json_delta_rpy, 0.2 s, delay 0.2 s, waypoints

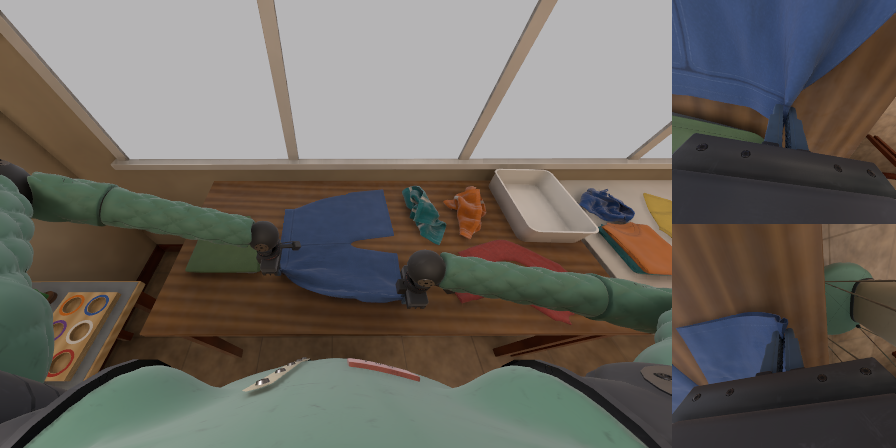R 380 -219 88, -2 0 -100, -100 0 2, 5. L 491 208 55, -4 0 -100, -100 0 4, 6. Base. Head 0 52. Camera 135 0 794, 61 0 -79, 0 -100 0

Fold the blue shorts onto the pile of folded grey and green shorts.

{"right": {"position": {"x": 26.3, "y": 0.0, "z": 50.8}, "rotation": {"roll": 0.0, "pitch": -1.1, "yaw": -0.1}, "grip": 0.04}, "left": {"position": {"x": 14.6, "y": -0.1, "z": 27.9}, "rotation": {"roll": 0.2, "pitch": -2.3, "yaw": 0.1}, "grip": 0.04}, "base": {"forward": 0.3, "left": 0.6, "turn_left": 0.0}, "head": {"pan": 0.1, "tilt": -0.1}}
